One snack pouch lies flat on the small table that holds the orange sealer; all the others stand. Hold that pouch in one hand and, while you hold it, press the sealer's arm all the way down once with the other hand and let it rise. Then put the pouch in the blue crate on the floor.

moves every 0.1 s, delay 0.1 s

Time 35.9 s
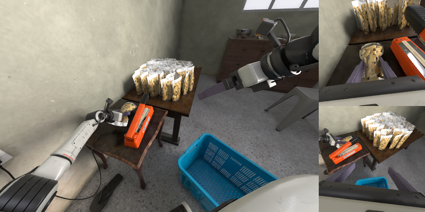C538 R553554340471573562589496545128e632516254 L439624391520556580596505473054e426579262 E477538

R487507512502498502500 L493463480502511506500
R475514523504495504482 L494468477503514508500
R467519531505494505500 L494477477503515509500
R464520534507493505489 L496483480503516510500
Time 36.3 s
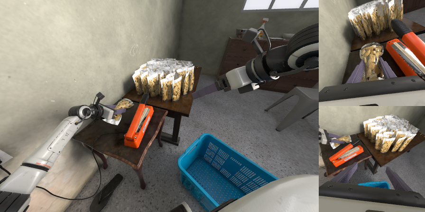C538 R545558346466570563587498550110e631519261 L436610382528556578589515458054e414581255 E477538

R463520536507493505500 L496488482503516510500
R462519535506493506489 L496490483503516509500
R461519535505494505500e471575546 L496492484503515509500
R459516534505495504475 L496492484503515509500
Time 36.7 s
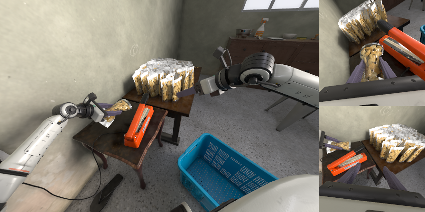C538 R531566360455562564582500557088e626543283 L435606375536557574576528442054e406579251 E477538

R456513532504496502500 L496492484503515509500
R455511529502498501471 L495492484503515509500
R454508528500499500500 L495492483502515510500
R453506526499499498471 L495492483502515510500
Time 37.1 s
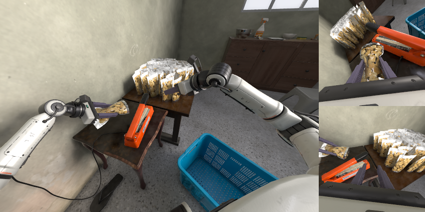C538 R510573375449558564578501562038e608566300 L433602367544560567554542427054e401577248 E477538

R452507525499499498500 L496492483503515509500
R453510525499499499491 L495493483503515509500
R455516525499500499500 L495493484503515509500
R458519523500500499500 L495493484502515509500
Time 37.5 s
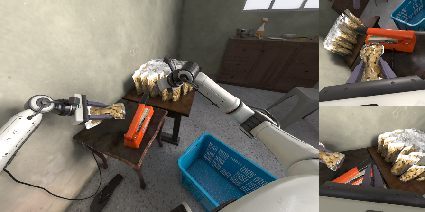C538 R492577384450561561577500563006e585571312 L431599360549564560532551420054e397573247 E477538

R465520519 L496494486502513508500
R475517515 L497495489502509506500
R486510508500500500500 L498498494501505503500
R496503503
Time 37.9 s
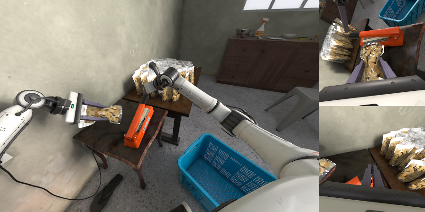C538 R476586393450562561577500563006e570573315 L429596354551568553510556418054e394570246 E477538

hold
hold
R500499500
hold
hold
L500499500
R500500500
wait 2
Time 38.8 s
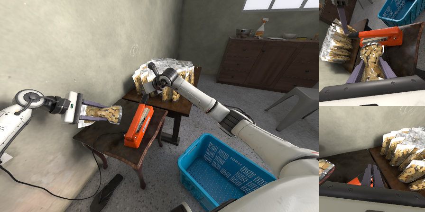C538 R476586393450562561577500563006e569573316 L429596354552568552509556418054e394570246 E477538

hold
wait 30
R501512501
R502524502
R502530504
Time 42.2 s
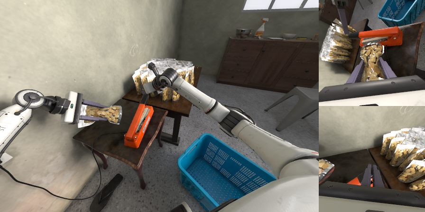C538 R476588393450562561577500563006e569574315 L429596354552568552509556418054e394570246 E477538

R502528505
R502538506
R502541505
R501538503
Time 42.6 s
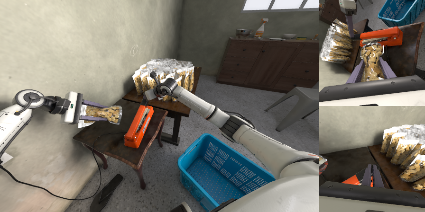C538 R477598396449560562577500563006e570578313 L429596354551568552509556418054e394570246 E477538

R501536501
R500534500
R501535499
R501531498
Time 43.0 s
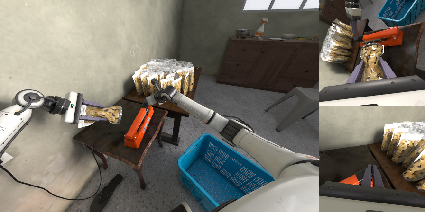C538 R477606398449559563577500563006e570581311 L429596354551568552509556418054e394570247 E477538

hold
hold
hold
hold
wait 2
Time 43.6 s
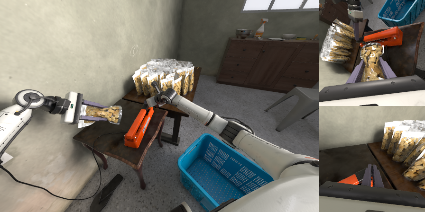C538 R477608398448558563577500563006e570582311 L429596354551568552509556418054e394570247 E477538

hold
hold
hold
hold
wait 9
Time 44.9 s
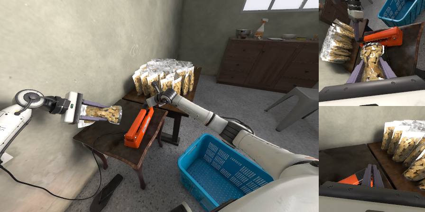C538 R477608398449558563577500563006e570582311 L429596354551568552509556418054e394570247 E477538

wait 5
R501524497
R501527497
hold
L500502501
hold
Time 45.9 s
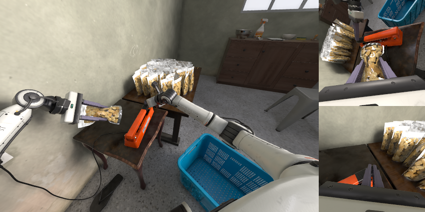C538 R477608398448557563577500563006e570583311 L429596354551568552509556418054e394570247 E477538

R501527496
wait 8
R500514495
R500500494
R499486495
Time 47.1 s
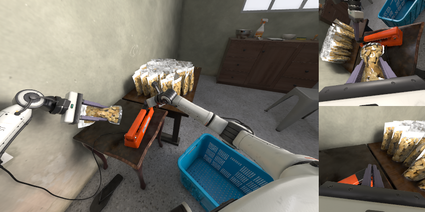C538 R477608398448558563577500563006e570582311 L429596354551568552509556418054e394570247 E477538

R499481495
R497476493498499497500
R495471490499497497538
R490469484501493496500
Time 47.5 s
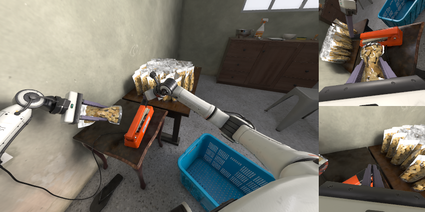C538 R476594395449560562577499564006e570577314 L429596354551568552509556418054e394570246 E477538

R483468479504490495540
R481472474506487495540
R481485473507485494540
R481496474507484493540
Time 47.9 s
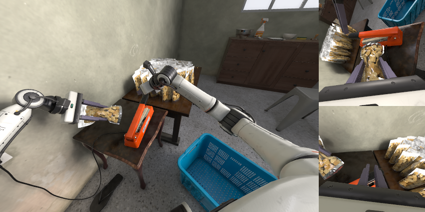C538 R470581386445561558567491574029e568571316 L429596354552568552509556418054e394570246 E477538

R480502474507484493540
R481507475507484494540
R482509475506484494534
R482510476506484493500
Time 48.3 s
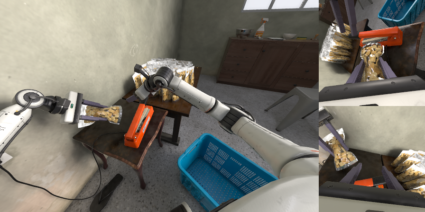C538 R463581376440561551549478584078e568571317 L429596354552568552509556418054e394570246 E477538

R482509476507484493525
R482509476507484494500
R482509475507484494511
R482510475507484494500
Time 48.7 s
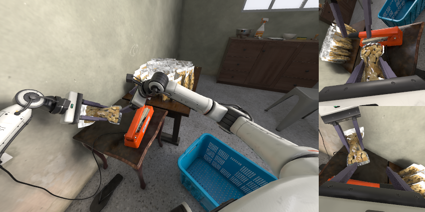C538 R455585365434562543525465590111e566570317 L429596354552568552509556418054e394570246 E477538

R483510476506485494506
R486508480505487494500
R489506485504490496500
R494504492502495498500
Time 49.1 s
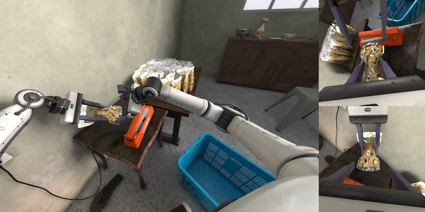C538 R447589354432565533498454589128e563570318 L429596354551568552509556418054e394570246 E477538

R498502497
hold
R500500500500500500500
hold
hold
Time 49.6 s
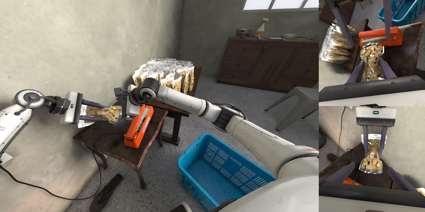C538 R445590351431566531493452587128e562570318 L429596354551568552509556418054e394570246 E477538

hold
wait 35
R488511505
R476522510
R475524511
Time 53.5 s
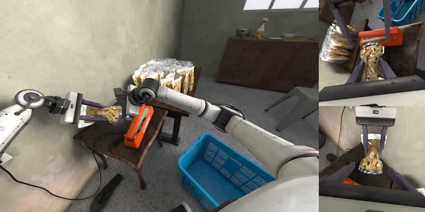C538 R443592352431566531493452587128e560570318 L429596354551568552509556418054e394570246 E477538

R480519509
R484515507
R488512505
R493506503
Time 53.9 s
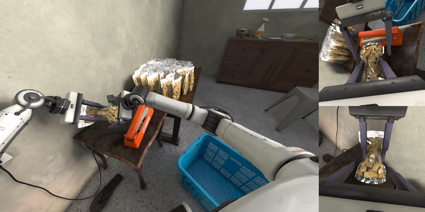C538 R434601356431566530493452588128e551573316 L429596354551568552509556418054e394570246 E477538

hold
hold
R500500500500500500472
hold
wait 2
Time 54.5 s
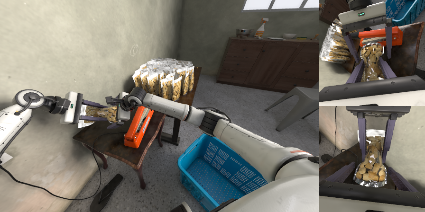C538 R432603357431566531493452587128e549573316 L429596354551568552509556418054e394570246 E477538

hold
hold
R500500500500500500490
R500500500500500500490
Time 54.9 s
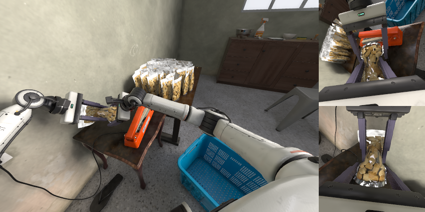C538 R432603357431566531493452587100e549573316 L429596354551568552509556418054e394570246 E477538

R500500500500500500490
R500500500500500500490
R500500500500500500490
hold
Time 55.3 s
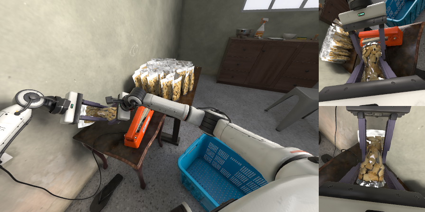C538 R432603357431566531493452587081e549573316 L429596354551568552509556418054e394570246 E477538

R500500500500500500490
R500500500500500500490
R500499500500500500490
R500499500500500500490
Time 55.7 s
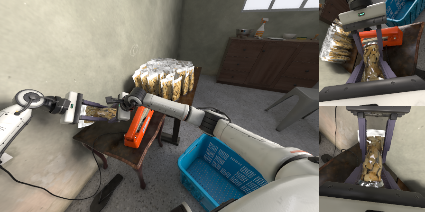C538 R432603357431566531493452587063e549573316 L429596354551568552509556418054e394570246 E477538

R500500500500500500492
R500500500
hold
hold
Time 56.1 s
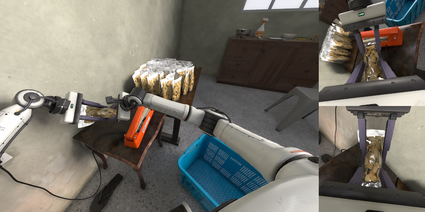C538 R432603357431566531493452587049e549573316 L429596354552568552509556418054e394570246 E477538

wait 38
L500500500500500500540
L500500500500500500540
L500500500500500500540
L500500500500500500540
L500500500500500500522
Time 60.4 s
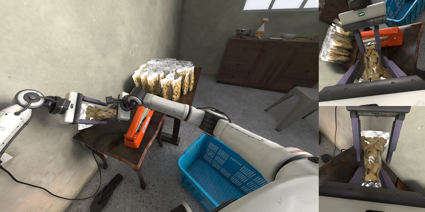C538 R432603357432566531493452587049e549573316 L429596354552568552509556418094e394570246 E477538

hold
hold
hold
L500497498500500500515
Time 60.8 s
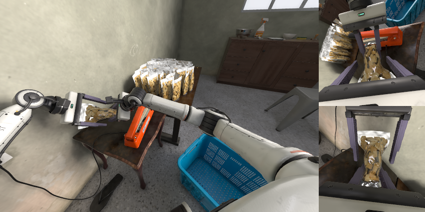C538 R432603357432566531493452587049e549573316 L429596354552568552509556418110e394570246 E477538

L496487492
L492477485500500500503
L491470480
L493468480
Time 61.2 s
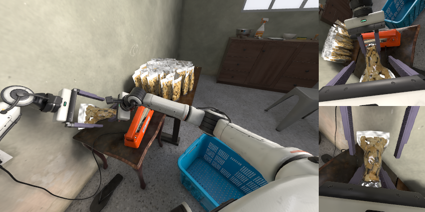C538 R432603357431566531493452587049e549573316 L427590349551568552509556418128e391569244 E477538

L495471483
L497478487
L498488494
hold
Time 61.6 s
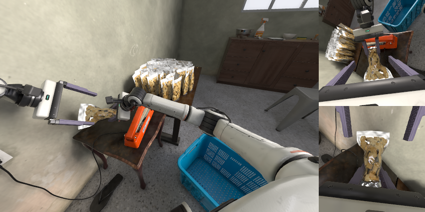C538 R432603357431566531493452587049e549573316 L425579343551568552509556418128e386565240 E477538

L500500500
hold
hold
hold
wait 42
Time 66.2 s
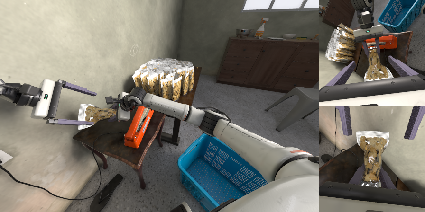C538 R432603357432566531493452587049e549573316 L425578343552568552509556418128e386564240 E477538

hold
hold
hold
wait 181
R501499500500501500500
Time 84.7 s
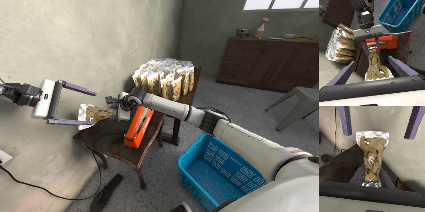C538 R432603357432566531493452587049e549573316 L425578343552568552509556418128e386564240 E477538

R507493501499506501500
R514487503497512502500
R518483504496516503500
R519482504496518503500
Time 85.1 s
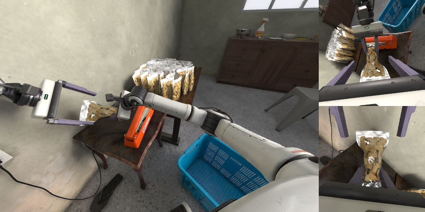C538 R436599358434566537504455589049e551573316 L425578343552568552509556418128e386564240 E477538

R521482504496519503500
R522482505496519503500
R525483508496518503500
R527484509496518503500
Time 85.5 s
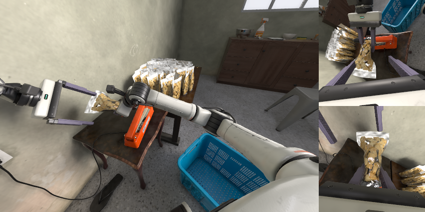C538 R446591360444566550531461586049e553573316 L425578343552568552509556418128e386564240 E477538

R530485511496519503500
R532485513496519503500
R534486515496518503500
R535486515496518503500
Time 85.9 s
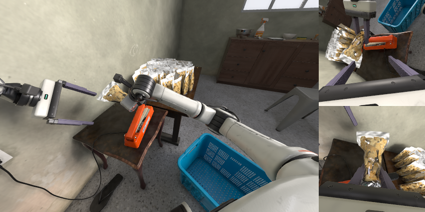C538 R459585365456567560556468576049e556572317 L425578343552568552509556418128e386564240 E477538

R536488512496518503500
R537493510496518503500e511494502
R539500506495518504500e521490503
R542506501494517505500e528488502
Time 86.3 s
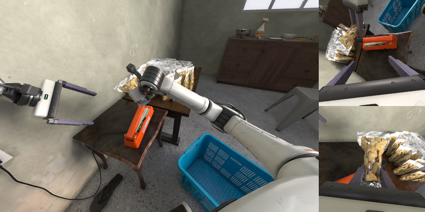C538 R475581370470569566576476560049e560570318 L425578343552568552509556418128e386564240 E477538

R545514495493517505500e532498497
R546521491492516506500
R547524490492516507500
R547524489492516507500
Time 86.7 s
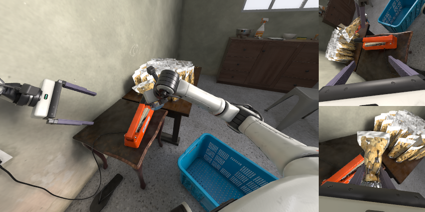C538 R495587368480574564591489541049e574569316 L425578343552568552509556418128e386564240 E477538

R547525488492516507500
R547526488492516507500
R547525488492516507500
R546525488492515507500
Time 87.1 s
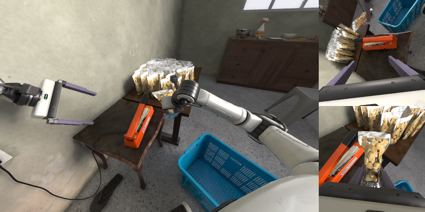C538 R516598363486579560598504518049e591573308 L425578343552568552509556418128e386564240 E477538

R546528485492514506500
R544531482492513505500
R540533478492511503500
R535536475492508501500
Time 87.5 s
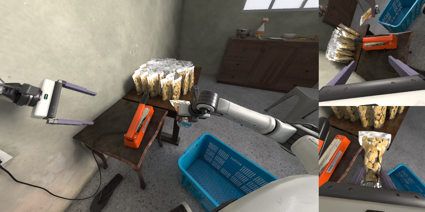C538 R535611356490585552599514497049e608572296 L425578343552568552509556418128e386564240 E477538

R531539472491506500500
R528540470491504499500
R526540469492502498500
R526539470492502498500
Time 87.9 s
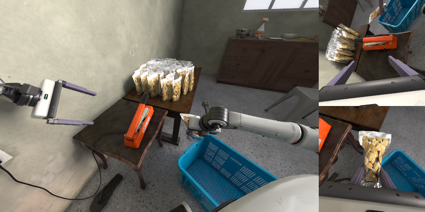C538 R547626345494590543598513488049e620564286 L425578343552568552509556418128e386564240 E477538

R522533474493502499500
R517526480495502499500
R510515489497501499500
hold
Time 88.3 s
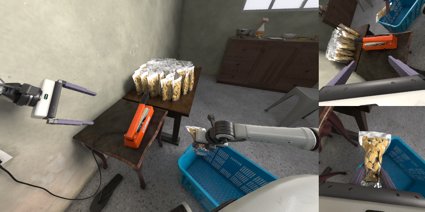C538 R557642334497594534598509483049e625557282 L425578343552568552509556418128e386564240 E477538

R500499500
hold
hold
hold
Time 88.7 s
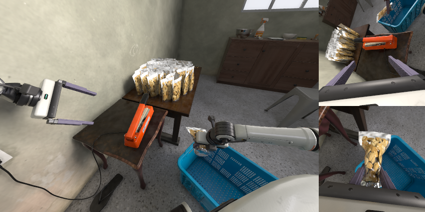C538 R558642333497594533598509483049e625557281 L425578343552568552509556418128e386564240 E477538

hold
hold
hold
hold
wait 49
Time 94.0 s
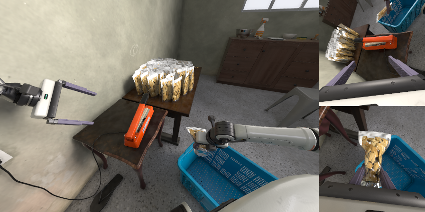C538 R557642333497594533598509484049e625557281 L425578343552568552509556418128e386564240 E477538

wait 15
R510513493498506500500
R522527485496512501500
R529535481494515501500
R531537479493517500500
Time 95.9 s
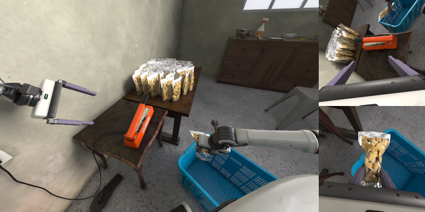C538 R564650329500596529596509472049e626556280 L425578343552568552509556418128e386564240 E477538

R531539478493518500500
R531539478494517500500
R530539478494517500500
R529540478494516500500
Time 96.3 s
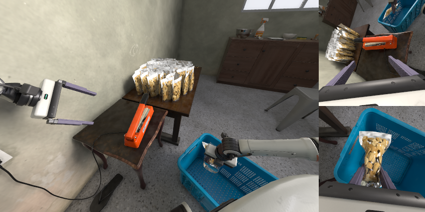C538 R577667320506598519585505447049e627557278 L425578343552568552509556418128e386564240 E477538

R526543479495514500500
R522545481496511500500
R517548484497508499500
R512549486499505499500e489534490
